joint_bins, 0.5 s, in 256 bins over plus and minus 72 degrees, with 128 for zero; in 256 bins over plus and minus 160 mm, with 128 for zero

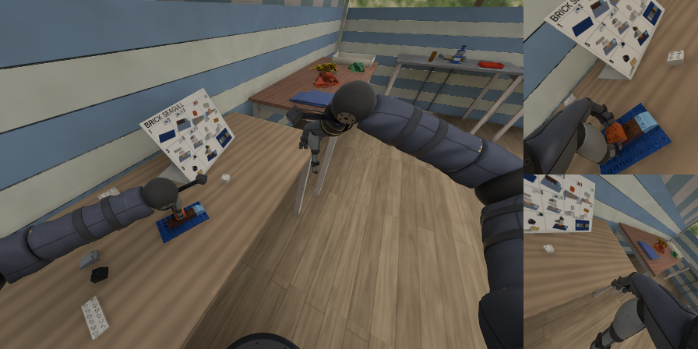R joints 86 50 -68 114 -117 90 -122, 547 -196 242, 0 0 -100, 100 0 0, 96, tips 15 -12 123, 21 106 124, 4 106 125, -13 107 122, -28 104 102. L joints 63 48 -74 114 34 -95 91, 538 229 54, 0 0 -100, -86 -51 0, 27, tips 14 -25 124, 23 -67 125, 6 -67 125, -10 -43 56, -22 -41 51. Torso joints 603. Base. Camera 133 -10 561, 74 -8 -67, -11 -99 0

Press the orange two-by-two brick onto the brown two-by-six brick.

128 128 128 128 128 128 128 255 128 128 128 128 128 128 128 128 128 128 128 128 128 128 128 127 128 128 127 127 129 128 33 128 128 128 128 128 128 128 128 128 128 128 128 128 128 128 128 128 128 128
